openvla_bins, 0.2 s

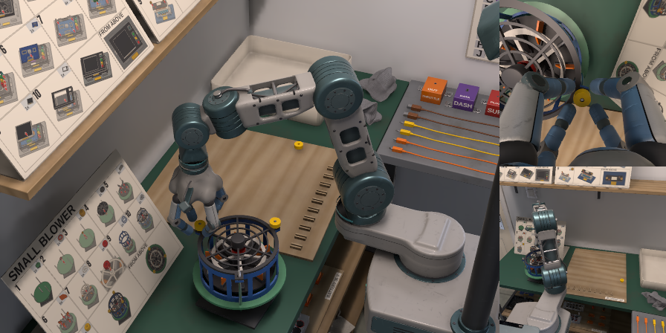R -109 121 1693, 3 76 65, -59 -51 63, 35, tips 0 -27 157, 27 0 157, 0 27 157, -27 0 157. Base. Camera 2218, -2 -77 -64

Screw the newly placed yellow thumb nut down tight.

129 128 128 126 65 73 57 128 128 128 128 128 128 128 128 128 128 128 128 128 128 128
